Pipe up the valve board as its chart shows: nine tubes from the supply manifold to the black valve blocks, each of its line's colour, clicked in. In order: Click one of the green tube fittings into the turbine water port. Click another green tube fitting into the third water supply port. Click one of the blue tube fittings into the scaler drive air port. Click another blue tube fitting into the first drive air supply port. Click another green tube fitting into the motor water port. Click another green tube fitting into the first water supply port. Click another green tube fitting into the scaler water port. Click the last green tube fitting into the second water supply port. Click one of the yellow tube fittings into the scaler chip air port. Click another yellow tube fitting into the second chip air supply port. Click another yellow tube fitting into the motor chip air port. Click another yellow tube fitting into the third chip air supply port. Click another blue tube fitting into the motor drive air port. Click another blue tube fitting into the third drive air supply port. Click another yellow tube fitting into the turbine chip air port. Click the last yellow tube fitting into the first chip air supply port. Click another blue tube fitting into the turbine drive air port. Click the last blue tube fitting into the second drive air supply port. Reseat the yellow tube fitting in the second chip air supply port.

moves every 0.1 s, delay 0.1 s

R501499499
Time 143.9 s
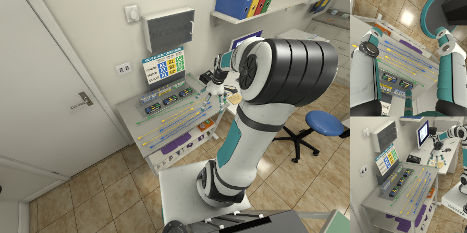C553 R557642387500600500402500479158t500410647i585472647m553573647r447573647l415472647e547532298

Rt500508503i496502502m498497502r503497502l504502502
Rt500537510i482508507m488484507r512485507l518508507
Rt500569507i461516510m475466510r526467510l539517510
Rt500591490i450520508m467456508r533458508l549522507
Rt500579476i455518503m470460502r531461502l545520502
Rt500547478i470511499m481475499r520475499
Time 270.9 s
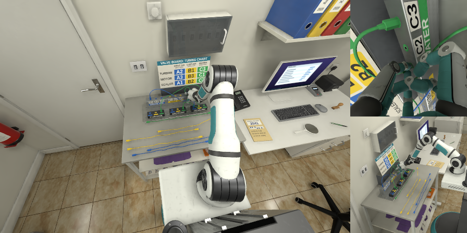C553 R533695458479562575414524456015t500495645i526492608m516521608r490511645l520507593e545574350

hold
Rt500483503r495507500
Rt500485502
R500501498t500484503r495507500
R501499499t500486502r496507500
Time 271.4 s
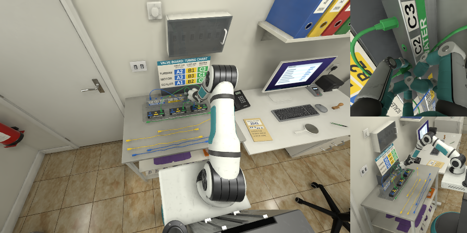C554 R533696458479563575414524456028t500481647i526492608m516521608r486516645l520507593e545574350

Rt500497500r500502501
Rt500503499r502500502
Rt500507498r503498502
Rt500506498
Rr502499500
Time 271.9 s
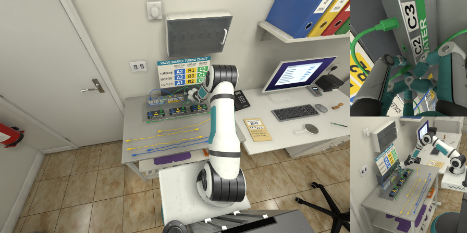C554 R533695458479563575414524456028t500481647i526492608m516521608r487517647l520507593e546574350

hold
hold
R501497499501500505500
R502494500501501510500
R503494501501501511500
R502494501501501510500
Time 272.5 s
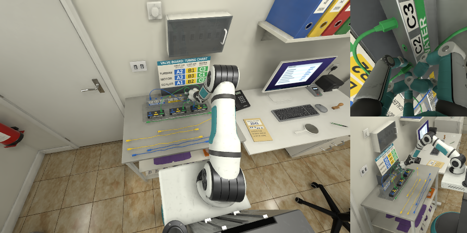C554 R534694458475561575412517457027t500483646i526492608m516521608r488517647l520507593e547574350

R501496500500500507500
hold
hold
hold
Rt500513498r506491498
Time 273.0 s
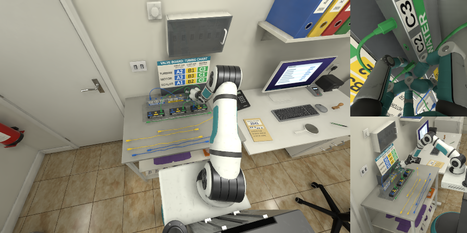C554 R534693458469558576410508457027t500483646i526492608m516521608r488517647l520507593e549575350

Rr508489496
Rr508489495
Rt500505499r509487492
Rt500511494r509486491
Rt500516488
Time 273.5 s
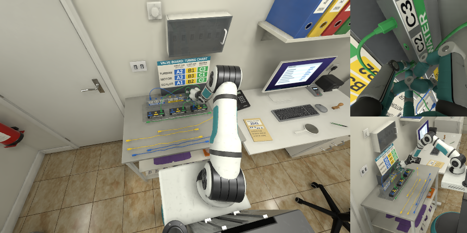C553 R534693458469558576410509457015t500493646i526492608m516521608r493511645l520507593e549575350

Rt500517488
Rt500517488
Rt500518487
hold
hold
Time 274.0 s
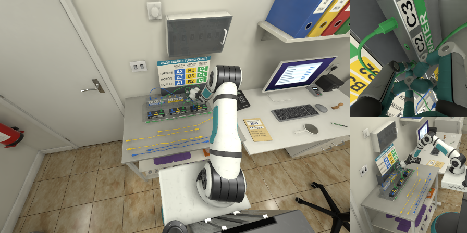C553 R534693459469557576410509457014t500495645i526492608m516521608r494513646l520507593e549575350

R500498498
R499496498500501499500
R499493499
R499491499500500500500
R494491496
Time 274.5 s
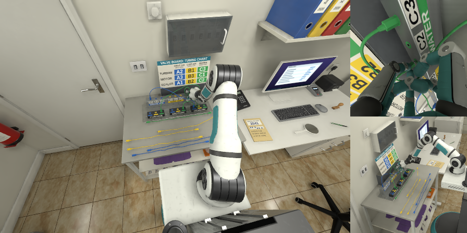C554 R534691458470558576410509458014t500496644i526492608m516521608r495514646l520507593e549573349

R488492494
R491494496
R497498498
hold
hold
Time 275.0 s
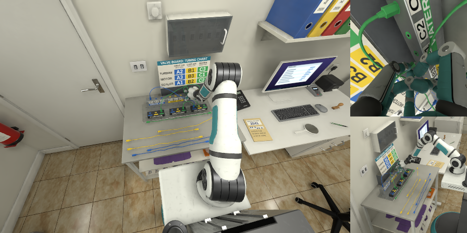C554 R530689457470558576410509458014t500496644i526492608m516521608r495514646l520507593e547571348

hold
R504500500502496501500
R508501501505492502500
R510502501506491502500
R509501502505491502500
R507502501503494502500
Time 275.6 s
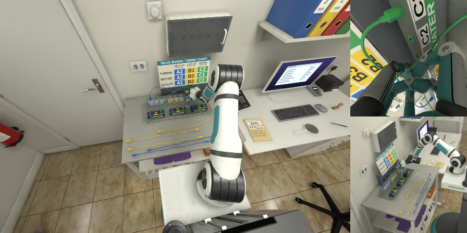C554 R533689458460552576415510448014t500496644i526492608m516521608r495514646l520507593e552575350

R505503500
R502503500
R501503499
R500503499
R500504499
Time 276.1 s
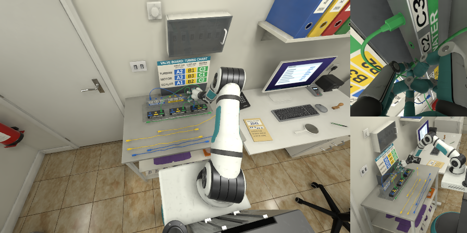C554 R534691458457550575417510445014t500496644i526492608m516521608r495514646l520507593e554577351

hold
hold
hold
R499503498500504499500
R498505497501509498500
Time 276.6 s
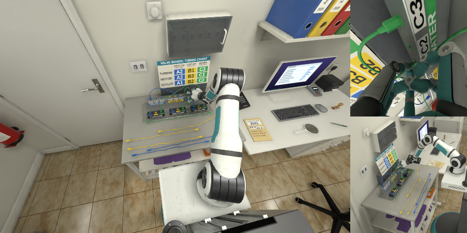C553 R534692459459550576415510448014t500496644i526492608m516521608r495514646l520507593e553578352

R497506496501510498500
R496507496500509497500
R498507497500501497500
R500507498500491498500
R502507499500487498500
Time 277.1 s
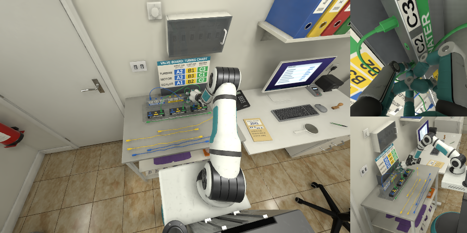C553 R534693458467549580412515454014t500496645i526492608m516521608r494513646l520507593e550577352

R502507500500486499500
R501507500499486499500
R502507499499488499500
R500507498499497499500
R497507496499508499500
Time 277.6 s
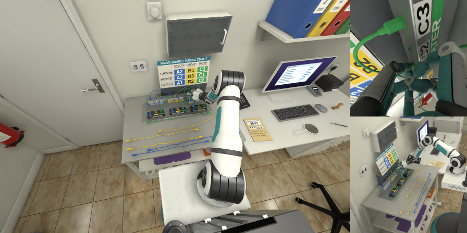C553 R534694459450549572425517436015t500496645i526492608m516522608r492513646l520507593e556582353

R496505496500513499500
R496505496500512498500
R498505496499508499500
Rt500501498
Rt500504495
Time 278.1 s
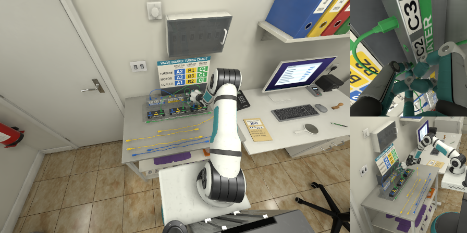C553 R534695458464549579415518451015t500495645i526492608m516521608r492512646l520507593e551579353

hold
Rt500509492
R501502499t500515489
R502499499498500502500t500520485
R502497498498500503500
R502497498498501502500
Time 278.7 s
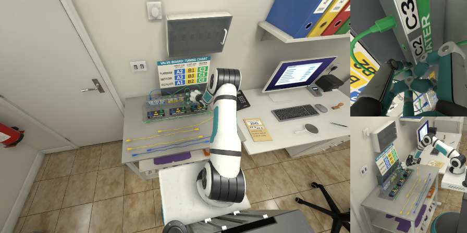C553 R533695458463550579415516450015t500493644i526492608m516521608r493511646l520507593e551579352

R501497498499501502500t500505499
Rt500508497
Rt500512494
R501498499t500515490
Rt500516488
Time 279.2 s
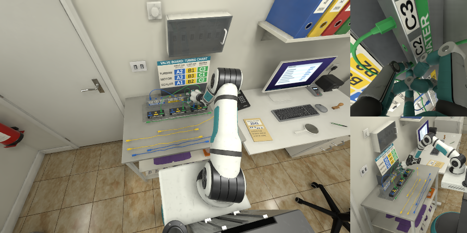C554 R534694458463550578414513451014t500495646i526492608m516521608r494513646l520507593e552578352

Rt500489502r495507500
Rt500484503r494507500
Rt500484503
Rt500485502r495505501
Rt500497499r498500500
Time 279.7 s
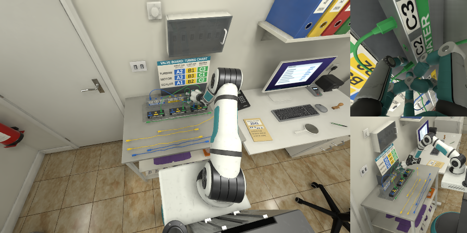C554 R534694458463550578414513451031t500479648i526492608m516521608r489519646l520507593e552578352

Rt500503498r499498500
Rt500506498r500497500
Rt500505499
hold
hold
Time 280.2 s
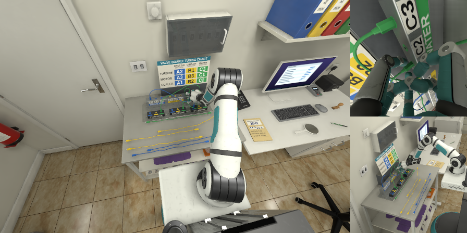C554 R534694458463550578414513450027t500482646i526492608m516521608r488517646l520507593e552578352

R502493493499500500500
R504486486498501500500
R504480479496503499500
R500478473494504499500
R489479467492503499500
